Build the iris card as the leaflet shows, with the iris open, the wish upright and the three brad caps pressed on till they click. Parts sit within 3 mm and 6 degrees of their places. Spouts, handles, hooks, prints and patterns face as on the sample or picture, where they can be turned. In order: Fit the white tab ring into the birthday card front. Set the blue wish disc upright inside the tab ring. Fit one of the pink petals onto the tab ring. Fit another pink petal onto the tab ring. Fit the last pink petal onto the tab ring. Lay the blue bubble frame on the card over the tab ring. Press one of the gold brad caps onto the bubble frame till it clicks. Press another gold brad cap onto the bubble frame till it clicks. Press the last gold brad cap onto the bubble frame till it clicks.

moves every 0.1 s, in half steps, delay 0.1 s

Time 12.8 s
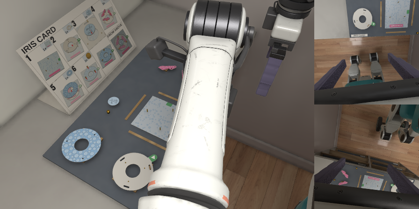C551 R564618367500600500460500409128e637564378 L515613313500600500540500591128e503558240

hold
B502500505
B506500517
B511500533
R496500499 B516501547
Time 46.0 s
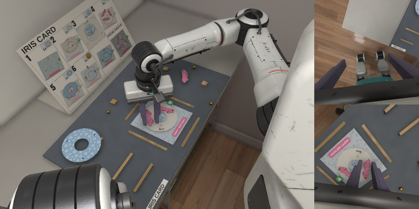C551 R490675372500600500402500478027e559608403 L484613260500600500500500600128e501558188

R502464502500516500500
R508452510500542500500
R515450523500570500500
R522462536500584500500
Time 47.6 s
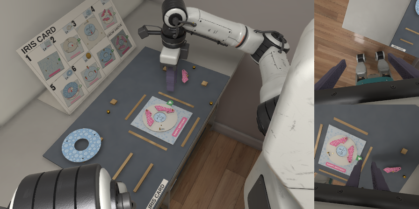C551 R509662401500600500540500592027e577625398 L483613260500600500500500600128e501558188

R528502543500584500500e525498494
R529504547500584500500e521502493
R531506548502586500500e519502494
R533514548502584498500
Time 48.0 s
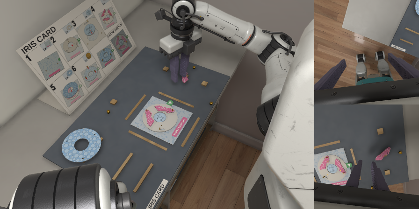C551 R516662413500600500591501541027e583626397 L483613260500600500500500600128e501558188

R531522546500578500500
R517528529500554500500
R504528509500528500500
R500518500502510500500
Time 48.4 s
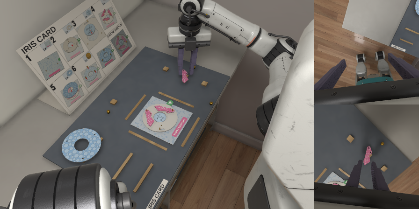C551 R520667419500600499600500502027e585628395 L484613260500600500500500600128e501558188

hold
R500500500
hold
R498502500500500500500
R500516500
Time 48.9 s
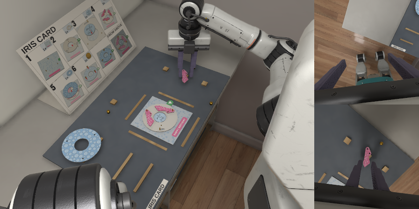C551 R520669419500600500600500500027e586629395 L483613260500600500500500600128e501558188

R500528502
R500528502
R500522500
hold
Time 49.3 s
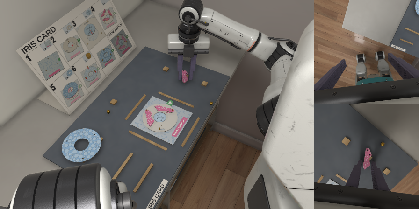C551 R520674419500600500600500499027e587630394 L484613260500600500500500600128e501558188

hold
hold
R500500500500500500497
R500500500500500500496
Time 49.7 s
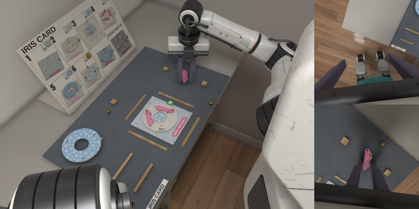C551 R520675419500600500600500499027e587630394 L484613260500600500500500600128e501558188

hold
R500500500500500500497
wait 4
R500482500500496500496
R497464497500486500509
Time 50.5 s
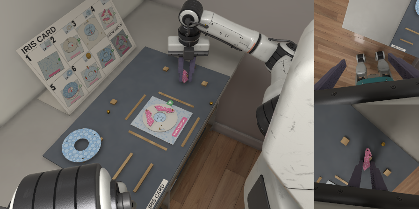C551 R520674419500600500600500500022e587630394 L484613260500600500500500600128e501559188

R493450479500460500500
R487446460500434500500
R482460445500420498500
R479480435500414498500
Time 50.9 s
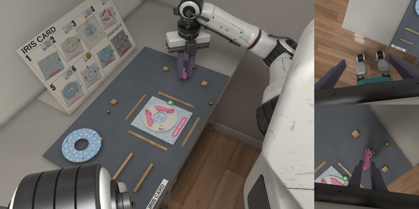C551 R518664413500600501593500536022e584627396 L484613260500600500500500600128e501558188

R479492435500414500500e493486506
R480498437498416500500
R480500437498416500500
R480500437498414500500
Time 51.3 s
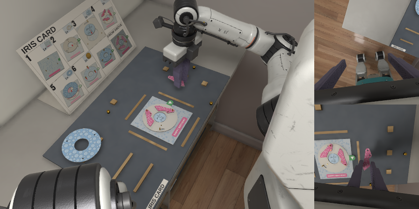C551 R513662397500600501545499589022e582625397 L484613260500600500500500600128e501558188

R480500439498414500500
R478502439500414500500
R477504433500416500500
R479510431498416500500e474474510
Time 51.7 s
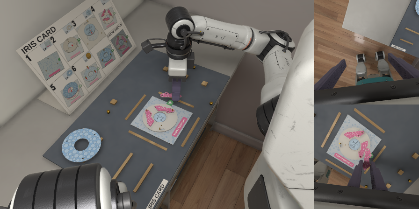C551 R509662385500600501489499599022e576622399 L484613260500600500500500600128e501558188

R482526438498420498500
R485540452500430500500e482494504
R490538474498454502500e491510498
R496528491498478500500e504510499
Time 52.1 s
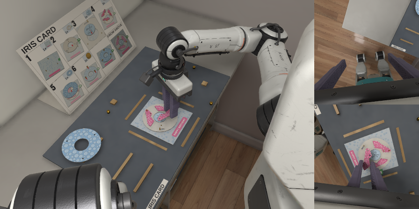C551 R505669373500600501438500578022e572619400 L483613260500600500500500600128e501558188

R500514500e502502500
R500504500
hold
hold
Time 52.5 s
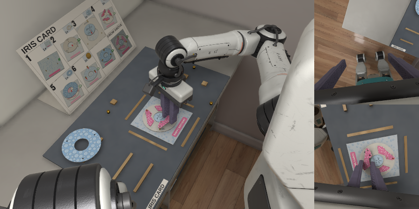C551 R505671373500600500434500575022e573620400 L483613260500600500500500600128e501558188

R500500500498500498500
R500500500495500497500
R500502500
R500504500
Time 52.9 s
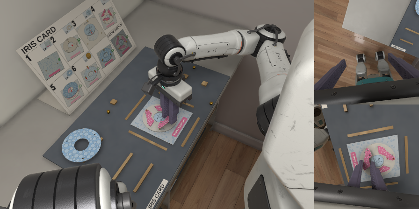C551 R505672373502600498434503575022e572619400 L483613260500600500500500600128e501558188

R500506500
R500510500
R500514500
R500514500
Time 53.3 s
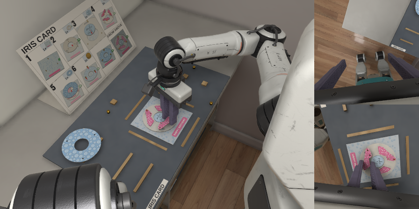C551 R505674373502600498434503575022e573620400 L484613260500600500500500600128e501558188

R500508500
hold
hold
R500500500500500500510
R500500500500500500505
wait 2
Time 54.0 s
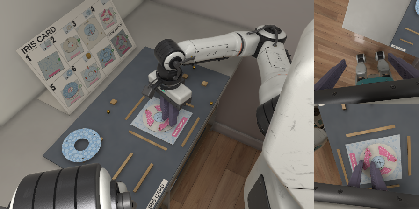C551 R505675372502600498434503575023e573620400 L484613260500600500500500600128e501558188

hold
hold
hold
hold
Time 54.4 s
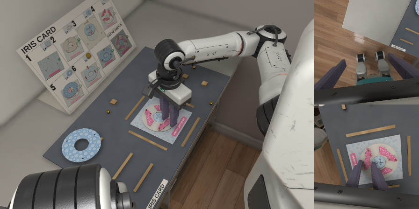C551 R505675372502600498434503575027e573620400 L484613260500600500500500600128e501558188

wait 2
R500482500500502500500
R494462501500506500500
R471446496500516500500
R443442490500528500500
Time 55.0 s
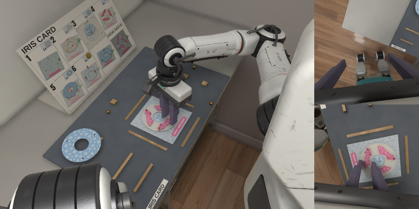C551 R504669373502600498437503577027e569617401 L484613260500600500500500600128e501558188

R416460484502536500500
R399482479502542500500
R392494477500546500500
R390498477500548502500
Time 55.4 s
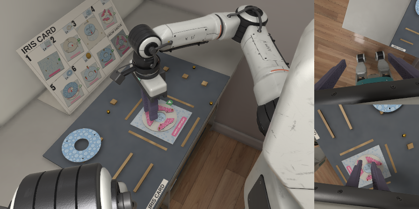C551 R482661368502600499466502594027e548599401 L483613260500600500500500600128e501558188

R390500477502550502500e402420462
R390502477500550502500e401428450
R389504480501548504500e405438441
R391508481501544504500e407450432
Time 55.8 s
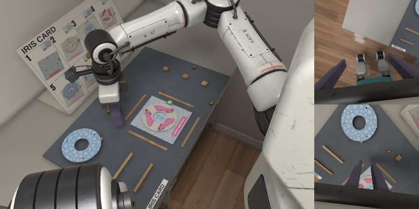C551 R461661364502600499498501600027e526582391 L483613260500600500500500600128e501558188

R402518483500538502500e415468431
R419530485500530502500e430496444
R453534492501518504500
R485530499500508502500
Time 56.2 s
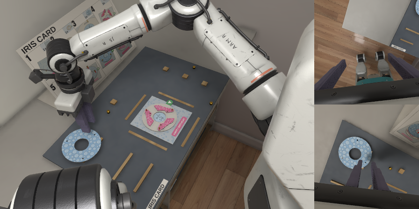C551 R441666360501600500525500597027e511580379 L483613260500600500500500600128e501558188

R500518502500502502500
hold
R500502500
hold
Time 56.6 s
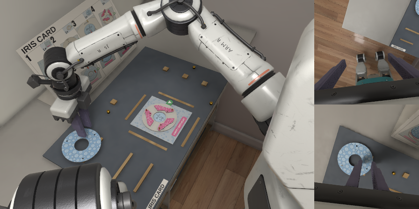C551 R441669360500600500526500597027e510580379 L484613260500600500500500600128e501558188

hold
hold
R498508502500494500519
R495518503500490500500
R494522501500490500500
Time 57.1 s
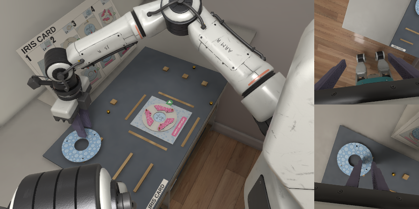C551 R440671361500600500521500598027e510581379 L484613260500600500500500600128e501558188

R498522500500490500500
R500518500
R500514500500498500500
hold
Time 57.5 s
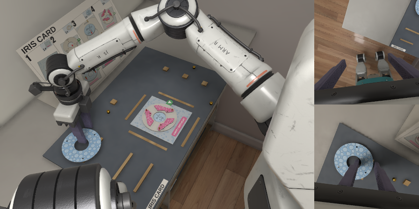C551 R440675361500600500517500599046e509583378 L483613260500600500500500600128e501558188

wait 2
R500500500500500500497
R500500500500500500496
hold
R500500500500500500497
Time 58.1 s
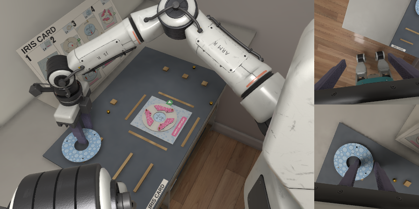C551 R440675361500600500517500599042e509583378 L483613260500600500500500600128e501558188

hold
hold
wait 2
R500480500
R505460503500502500500
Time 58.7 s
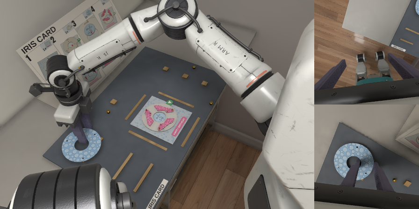C551 R440673361500600500517500599040e509582378 L483613260500600500500500600128e501558188

R527444512500504500500
R554442523500508500500
R582458535500510500500e580492556
R599480542500510498500e594514565
